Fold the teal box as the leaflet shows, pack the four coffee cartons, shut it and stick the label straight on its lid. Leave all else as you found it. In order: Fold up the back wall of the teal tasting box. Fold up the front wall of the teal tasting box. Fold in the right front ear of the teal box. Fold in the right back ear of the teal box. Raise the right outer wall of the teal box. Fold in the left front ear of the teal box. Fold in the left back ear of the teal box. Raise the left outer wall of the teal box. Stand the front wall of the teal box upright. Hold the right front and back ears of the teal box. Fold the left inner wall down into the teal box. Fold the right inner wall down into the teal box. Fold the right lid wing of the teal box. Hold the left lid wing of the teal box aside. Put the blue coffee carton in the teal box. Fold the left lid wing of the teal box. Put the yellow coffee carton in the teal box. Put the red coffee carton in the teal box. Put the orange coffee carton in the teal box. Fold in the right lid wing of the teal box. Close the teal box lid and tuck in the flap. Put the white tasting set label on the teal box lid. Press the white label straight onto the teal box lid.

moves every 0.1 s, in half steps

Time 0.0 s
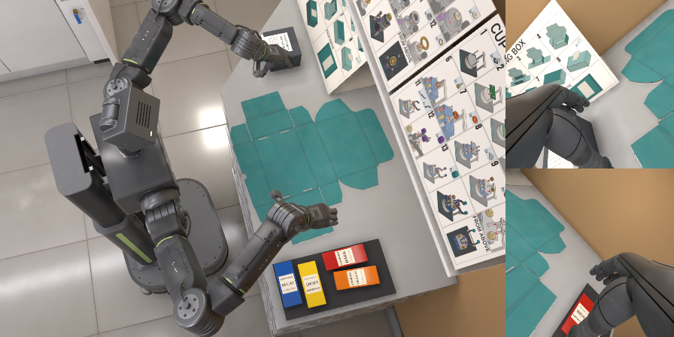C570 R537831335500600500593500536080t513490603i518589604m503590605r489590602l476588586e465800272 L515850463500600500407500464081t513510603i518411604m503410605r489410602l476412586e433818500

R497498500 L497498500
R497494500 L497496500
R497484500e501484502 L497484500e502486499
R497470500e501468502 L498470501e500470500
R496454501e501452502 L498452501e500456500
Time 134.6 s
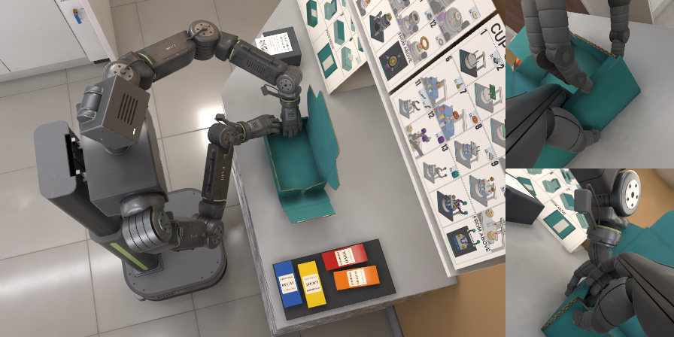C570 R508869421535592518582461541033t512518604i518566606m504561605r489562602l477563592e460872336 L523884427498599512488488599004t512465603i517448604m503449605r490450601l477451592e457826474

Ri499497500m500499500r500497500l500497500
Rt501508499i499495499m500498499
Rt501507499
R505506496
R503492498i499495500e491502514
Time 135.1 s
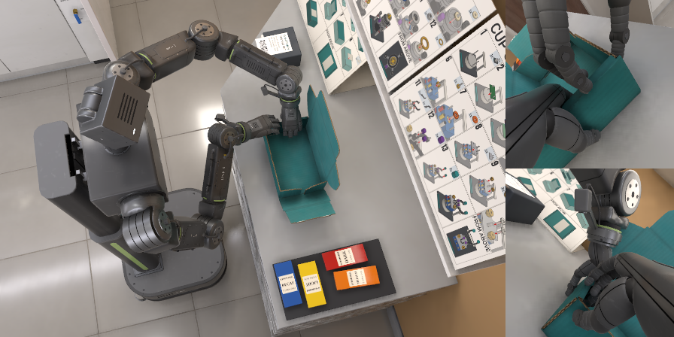C570 R508869421535592518582461541032t513519604i519567605m504560604r489559602l477560592e460872336 L523884427498599512488488599004t512465603i517448604m503449605r490450601l477451592e457826474

R504486492e482504516
R504488485
R502496483
R502508489m500499501r500499500l500499500e506500485
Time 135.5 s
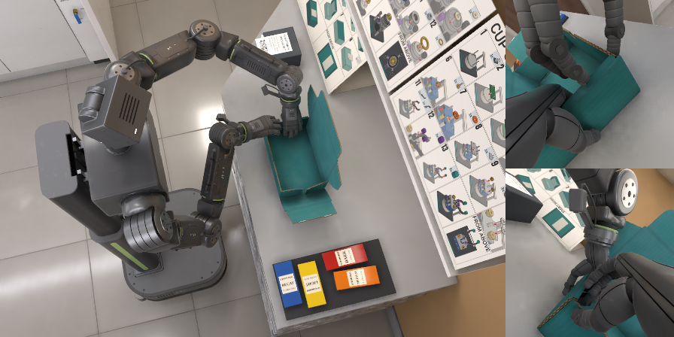C570 R508868419533593517583463541029t514519604i518562605m504560604r489559602l477560592e457872337 L523884427497599512488488599004t512465603i517448605m503449605r490450601l477451592e457826474

R502518493t498498500i500499500m500502501r500503500l500503499
R502524496t497497500
R503528498t497497500e488506494
Rt498498500i500497501
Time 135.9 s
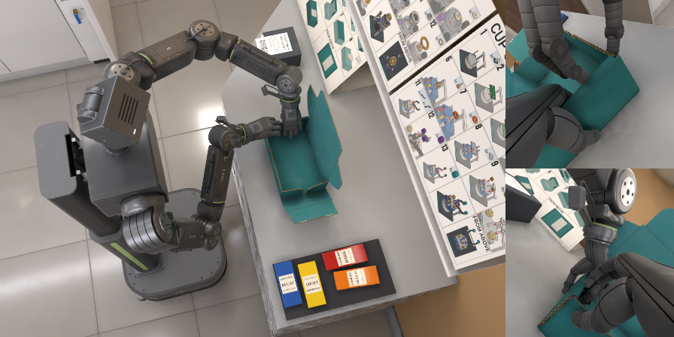C570 R508869419535592518582461541033t512517604i518564605m504561605r489561602l477563591e458872336 L523884427498599512488488599004t512465603i517448605m503449605r490450601l477451592e457826474

Rt500499500
Rt500501500i500496501
Rt501501500i500495501
R504524499
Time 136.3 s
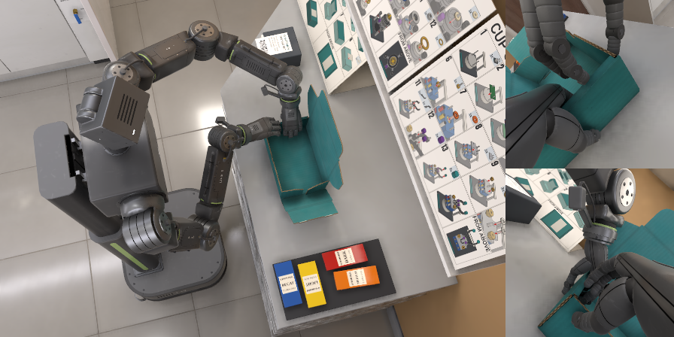C570 R508869419536592519582460541033t512517604i518564605m504561605r489562602l477563591e457873336 L523884427498599512488488599004t512465603i517448605m503449605r490450601l477451592e458826474

Ri500494500
hold
hold
R504528499i500493500 Lt502490496i500506498m500503499r500501500
R504530502 L497502500498500501500t499500500i500501500m500501500r500500501
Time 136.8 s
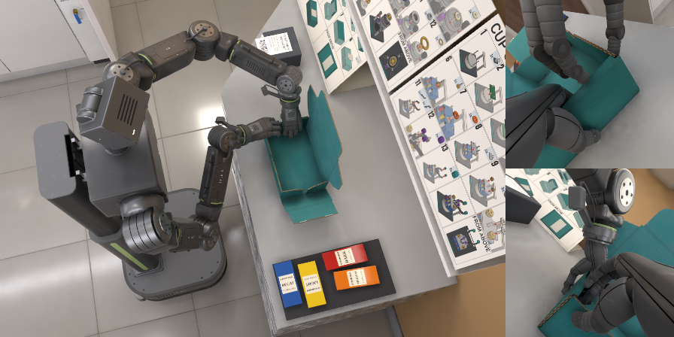C570 R508869419536591519582459541033t513517604i518564605m504561605r489562602l477563591e456873335 L523884427498599512488488599005t512466604i517448605m503449605r490450602l477451592e458826474

Ri500492500 L499500498494496499500t500501500i500499500m500499500r500499500l500499500
L500500500488494497500t500501500i500498500m500498500r500498500l500498500
Ri499491500 L503498500482490496500t501501500i500497500m500497500r500497499l500497500
R506528501i499490500 L506498501482490496500t501501499i500497500m500497500r500496500l500496500
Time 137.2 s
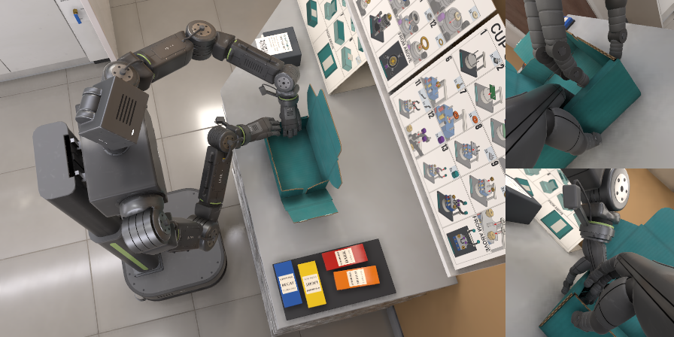C570 R508869419536591519582459540033t513517604i517564606m504561605r489562602l477563591e456873335 L523883427499600504484496599011t511469604i517445605m503446605r490447601l477448592e456827475

L506498501486494498500t501501499i500499500m500499500r500499500
Ri500489499 Li500501500
L504500499497500500500i500503500
Ri500488498 Li500503500
hold
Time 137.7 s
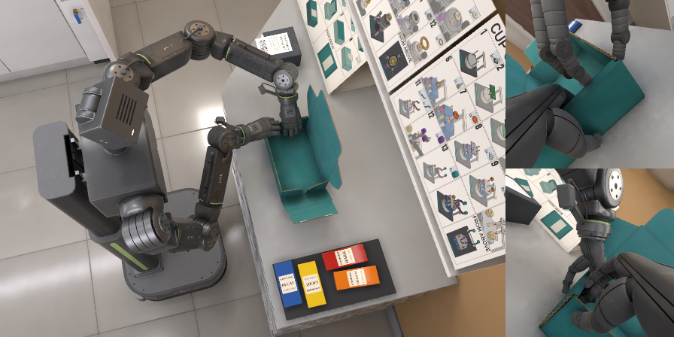C570 R508869419536591519582459540033t513517604i517564606m504561605r489562602l477563591e456873335 L523883426500600500482500598012t512471603i517447605m503446605r490447601l477446592e454829476

Ri500487498
L503502500t500499500
L504504502
Ri501486498 L507504502t500498500
L507504502
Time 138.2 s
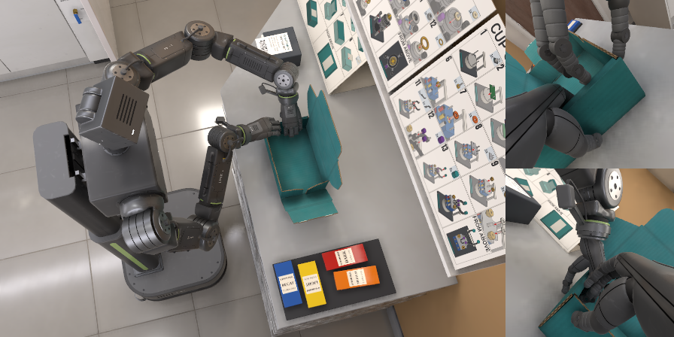C570 R508869419536591519582459540033t513517604i518564606m504561605r489562602l477563591e456873335 L523883426500600500482500598011t512470604i517447605m503446605r490447601l477446592e454829476

hold
Ri500485498
hold
Rt499500500i499484497
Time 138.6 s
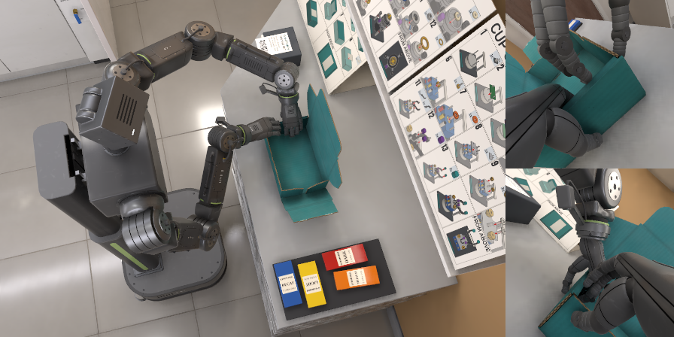C570 R508869419536591519582459540033t513517604i519564606m504561605r489562602l477563591e456873335 L524883427500600500482500598011t512470604i517447605m503446605r490447601l477446592e455829476

hold
Ri499483497 L503502500t501502501i501501501m500503500r500502501l500504500
R503524500 L502504503500504500500t501503501i501503501m500505500r500503501l500505500
R503520500t500501500i499483497 L502504506500506500500i501504500m500505500r500504500l500506500
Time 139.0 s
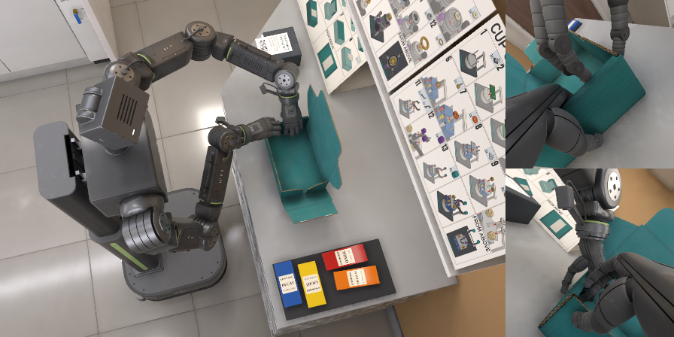C570 R508869419536591519582459540033t513517604i518563605m504561605r489562602l477563591e456873336 L524884427500600500483500599010t513472605i518449606m503449605r490449602l477450592e455829476

R503516500e510498500 L502504506500506500500i500505500m500505500r500505500l500506500
R502514499i499483497e516496498 Lt500498499i500503499m500501499r500506500l500503500
Ri500483496e515496496 Lt501483494i499510496m501504498r500505499
R499510498 Lt503470486i499517492m501508496r501505498l501502499
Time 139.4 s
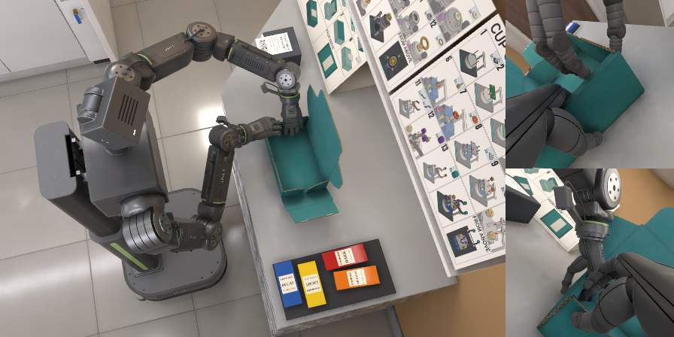C570 R509869419535592518582460540033t513516605i518562606m504561605r489562602l477563591e458872336 L524884427500600500485500599005t513468603i518450605m504451605r489453603l477453592e455829475

R494490495t500502500e481502514 Lt505467480i499521490m501510495r501507497
R488468491e449508535
R489464488e444508539 Lt504468481i499521490m500510495r500506497l500502499
R493472490i500506502e465504526
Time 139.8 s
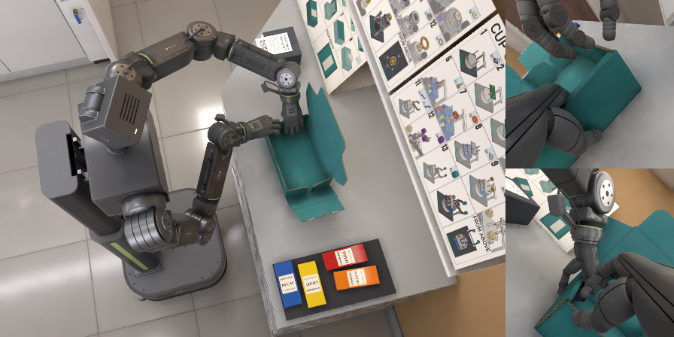C570 R507865418533593517583463541023t513518605i518546602m504561605r489562602l477563591e453873340 L524884428500600499485501599003t514467603i516451605m504452604r489454602l477455591e455829475

Rt500499500i500513503e487500510 Li500522490r501505498l500501500
Ri500513503
Ri500508501
R501492492500496500500 L498498497
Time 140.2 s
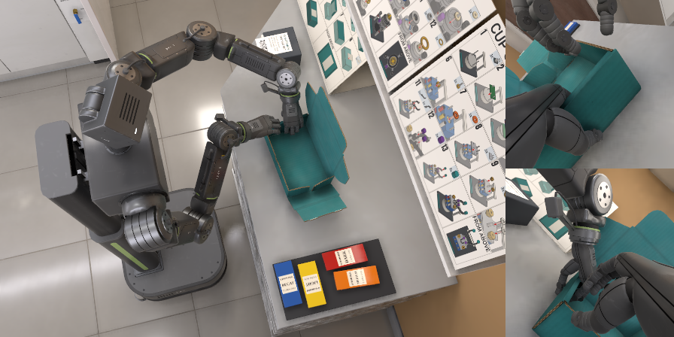C570 R508864417533593517583463541031t513517605i518560605m504561605r489562602l477563591e451873341 L524884428500600500485500599003t514467603i518451605m503452604r490455602l477456591e455829476

R506476475500488500500e496504495 L494498495
R513462460500480500500e490504497 L492498493
R512464463502482499500e486504501
R506478478
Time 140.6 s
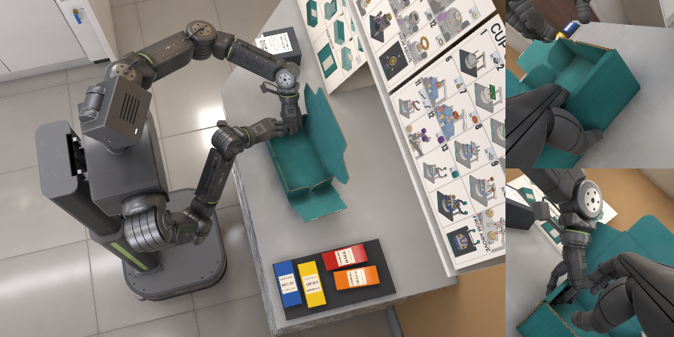C570 R509858412532593520578462549032t513517605i518561605m504561605r489562602l477563591e450874341 L523884427500600500485500599003t514467603i518451606m503452604r490455602l477456591e454829476

hold
L499500498
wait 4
L498498497
R499500496 L495496496t502468480i498522489m501508496
hold
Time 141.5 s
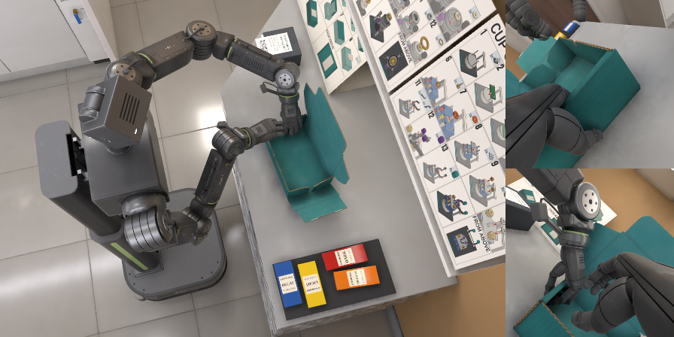C570 R510858412532593520578462550032t513517605i518561605m504561605r489562602l477563591e449874341 L523884427500600500485500599003t514467603i518451606m504452604r490455602l477456591e454829476

L495496496
hold
hold
hold
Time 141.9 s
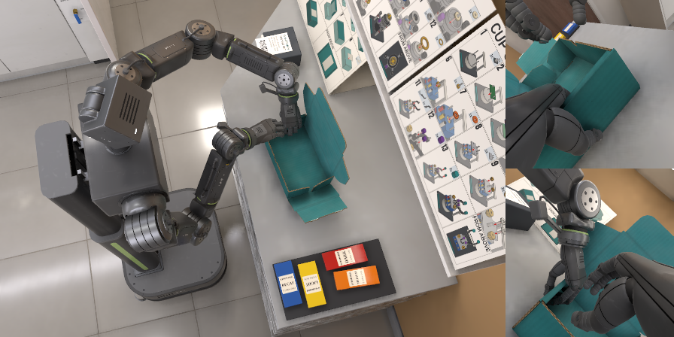C570 R510858412532593520578462550032t513517605i518561605m504561605r489562602l477563591e449874340 L523884427500600500485500599003t514467603i518450606m504452605r490455602l477456591e454829476

R506488481500488500500e500500497
R510482470500482500500e497500500
R510482473500484500500e497500500
Re498500501
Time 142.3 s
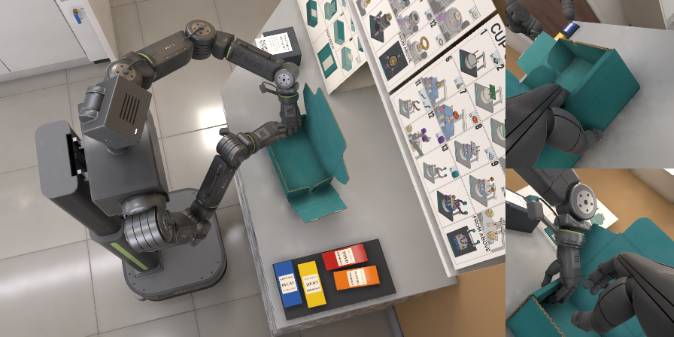C570 R511856408530593523574462556032t513517605i518561605m504561605r489562602l477563591e449874340 L523884427500600500485500599003t514467603i518450606m504452605r490455602l477456591e454829476

hold
hold
hold
hold
hold
hold
hold
Lt501469481r500503499
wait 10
R514494465509492488500t500495500i500506500m500505500r500506500l500504500e523508438
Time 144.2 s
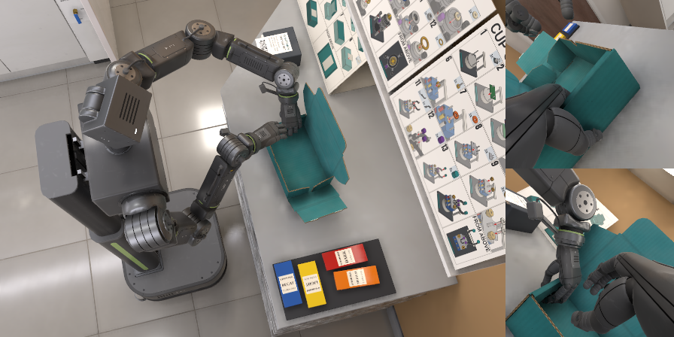C570 R511856408530593523574462556032t513517605i518561605m504561605r489562602l477563591e448874340 L523884427500600500485500599003t514467603i518450606m504452605r490454602l477456591e454829476

R530490430517482480500t500494500m500506500e546508371
R544484405520474477500i500505500r500505500l500504500e574492315
R547480400517468482500l500503500e581468307
R550476403510462490500l500503500e582444322
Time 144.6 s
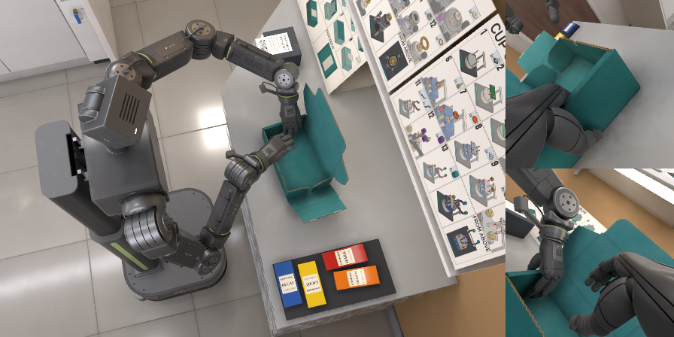C570 R517854398536587534563450560043t513512605i518567605m504567605r489567602l477567591e459873314 L523884427500600500485500599003t514467603i518450606m504452605r489454602l477456591e454829476

R552472406503458498500e577428343
R555470409500454503500e570414363
R554470412496454505500e563408383
R556474421495454504500e555414414
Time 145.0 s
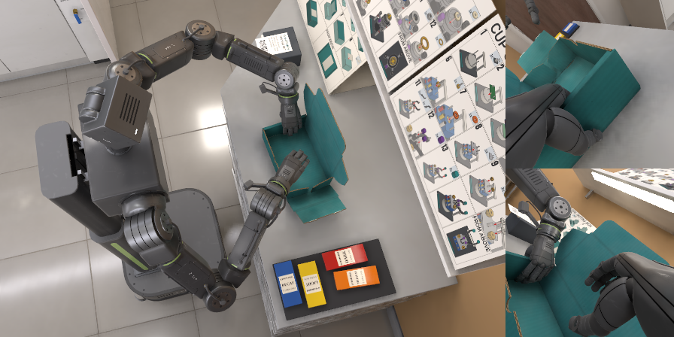C570 R527849381526586544542449575044t513511605i518567605m504567605r489568602l477570591e471860289 L523884427500600500485500599003t514467603i518450606m504452605r489454602l477456591e454829476

R555480429495454504500e549426446
R555484439492454503500
R553486443492456503500
R551486445492456503500
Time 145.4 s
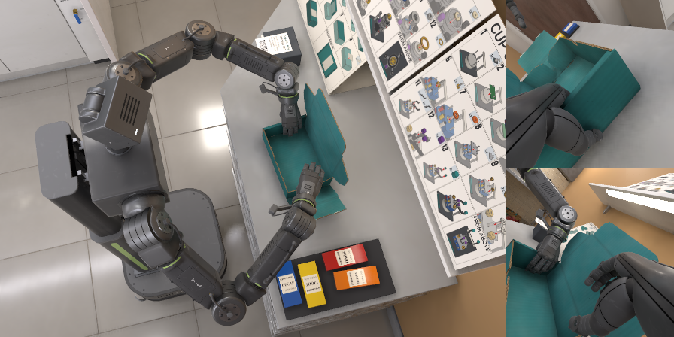C570 R536847369512588545521453586044t513511605i518567605m504567605r489568602l477570591e479849282 L523884427500600500485500599003t514467603i518450606m504452605r489454602l477456591e454829476

R551488445492456503500e554454515
R548496437493460500500e549446506
R546508428494468499500e538440491 Lt500469481r501504499
R543524410497480500500e520442473
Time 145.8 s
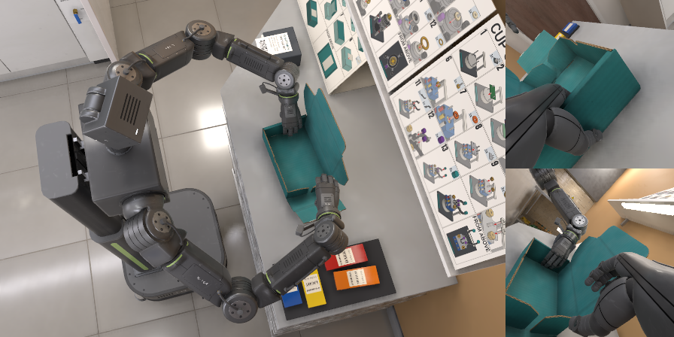C570 R545846358500590543500457590044t513511605i518567605m504567605r489568602l477570591e487840283 L523884427500600500485500599003t514467603i518450606m504452605r490454602l477456591e454829477

R538536404e506450465
R525530426e500468473
R511516462
hold
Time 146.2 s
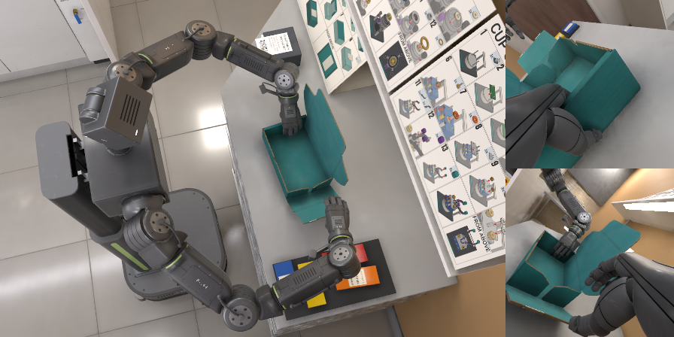C570 R550851345498590543496457590044t513511605i518567605m504567605r489568602l477570591e487833278 L523884426500600500485500599003t514467603i518450606m504452605r490454603l477456591e454829477

hold
hold
hold
R497500500
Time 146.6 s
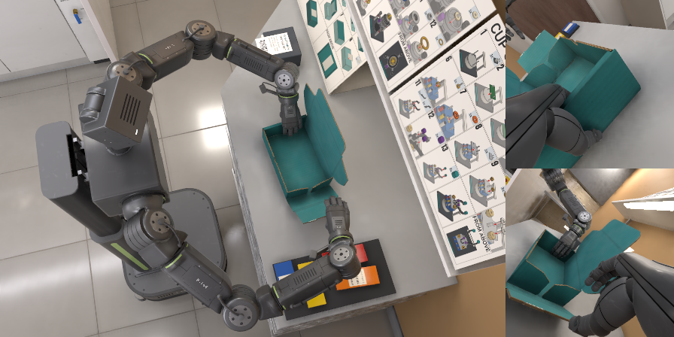C570 R550852345498590543496457590044t513511605i518567605m504567605r489568602l477570591e487833278 L523884427500600500485500599003t514467603i518450606m504452605r490454603l477456591e454829477

R498510484503502500500e498496494
R500526460506502501500e488492481
R501542437510502500500e482490473 Lr500505498
R502550426514502499500e483498478
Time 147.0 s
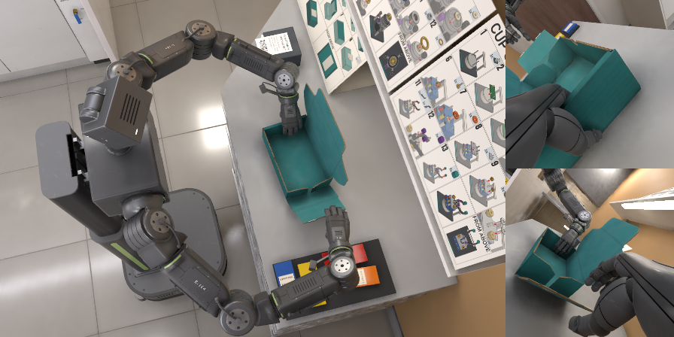C570 R551857338499589546497454589044t513511605i518567605m504567605r489568602l477570591e485832274 L523884427500600500485500599003t514467603i518450606m504452605r490454603l477456591e454829477

R501562442514502499500
R497576472513502500500
R490574513513502500500
R482558546514500499500
